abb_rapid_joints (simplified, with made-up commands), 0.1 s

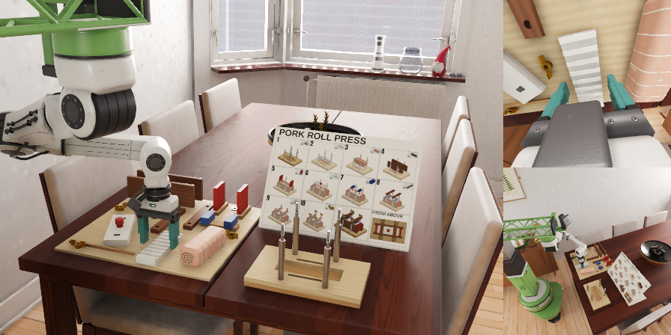R joints -90 73 116 130 -60 -83 -62, 567 94 42, 0 0 -100, 28 -96 0, 74. Torso joints 401. Base. Camera -334 -820 694, 77 54 -33, 58 -82 2
MoveAbsJ [-89.6,72.9,115.7,129.8,-60.4,-82.8,-62.5], v10, fine, tool0;
g_MoveTo 74.0;
Set_torso [401.2];
Set_base [0.0,0.0,0.0];

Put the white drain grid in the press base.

MoveAbsJ [-89.6,72.3,116.7,129.0,-59.4,-82.1,-62.1], v80, fine, tool0;
Set_base [0.1,0.0,0.0];
